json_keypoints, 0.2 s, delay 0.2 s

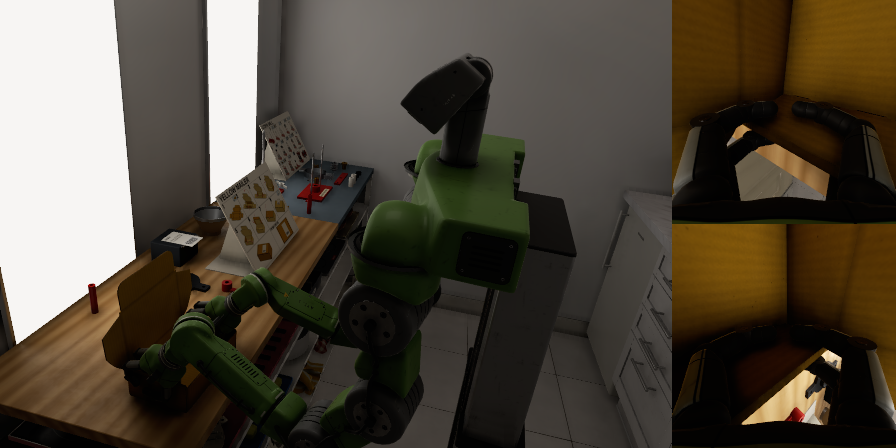R 608 -116 30, 69 2 -72, 72 2 69, 12, tips 18 -14 131, 18 14 131, -18 14 130, -18 -14 131. L 603 102 41, 61 -15 -78, -79 -10 -60, 13, tips 19 15 131, 18 -14 130, -18 -14 130, -18 13 130. Base. Camera -18 826 848, 26 -88 -40, -94 -32 8
{"right": {"points": [525.1, -117.7, 116.4, 596.4, -116.1, 18.6, 619.5, -115.5, 40.8], "thumb": [18.4, -14.3, 130.8], "index": [18.4, 13.7, 130.9], "middle": [-18.4, 13.6, 130.2], "ring": [-18.4, -14.2, 130.8]}, "left": {"points": [529.7, 119.6, 134.0, 590.0, 100.5, 30.7, 616.1, 103.7, 50.5], "thumb": [18.5, 14.9, 131.2], "index": [18.4, -14.1, 130.3], "middle": [-18.4, -14.0, 130.4], "ring": [-18.4, 12.9, 130.0]}, "base": [0.0, 0.0, 0.000]}

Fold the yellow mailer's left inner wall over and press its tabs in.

{"right": {"points": [523.0, -119.4, 101.4, 597.3, -117.9, 5.9, 619.1, -117.3, 27.9], "thumb": [18.4, -13.3, 130.8], "index": [18.4, 13.6, 130.9], "middle": [-18.4, 14.3, 129.9], "ring": [-18.4, -14.3, 130.7]}, "left": {"points": [529.4, 118.7, 121.8, 589.4, 101.1, 17.9, 616.8, 104.2, 39.1], "thumb": [18.5, 17.0, 132.1], "index": [18.4, -14.3, 130.4], "middle": [-18.4, -14.2, 130.6], "ring": [-18.4, 15.9, 132.0]}, "base": [-0.1, 0.0, 0.000]}
